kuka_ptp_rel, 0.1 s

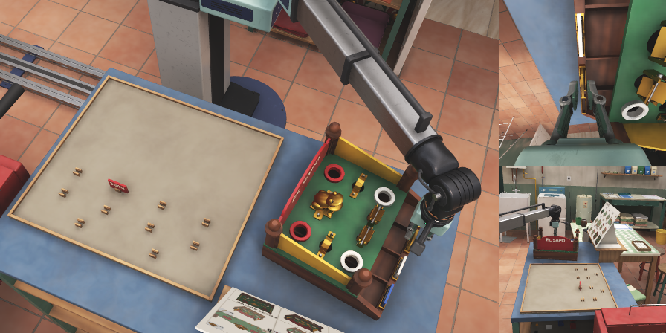R joints 44 94 223 223 0 -93 54, 697 -633 85, 0 0 -100, -99 15 -1, 16. Torso joints 628. Base. Camera 468 -1203 1147, -16 48 -86, 93 37 4

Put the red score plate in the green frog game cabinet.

PTP_REL {A1 0.57, A2 1.58, A3 -1.6, A4 -1.6, A5 0.00, A6 -1.56, A7 -2.15}
GRIP(26.0)
